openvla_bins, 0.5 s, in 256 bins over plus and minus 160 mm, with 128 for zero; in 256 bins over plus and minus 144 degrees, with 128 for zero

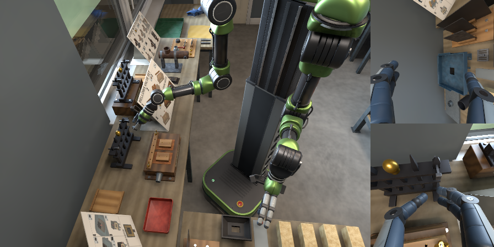R -287 5 1367, -58 39 71, 17 -80 58, 18, tips 0 -18 146, 12 17 147, -12 17 146. L 272 331 849, -34 94 -2, 23 11 97, 126, tips 0 75 145, 12 -74 147, -12 -74 147. Base. Camera 1214, -6 -64 -77

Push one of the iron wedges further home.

122 128 129 128 128 128 36 128 128 128 128 128 128 128 128 128 128 128 128 128 128 128 255 128 128 128 128 128 128 128 128 128 128 128 128
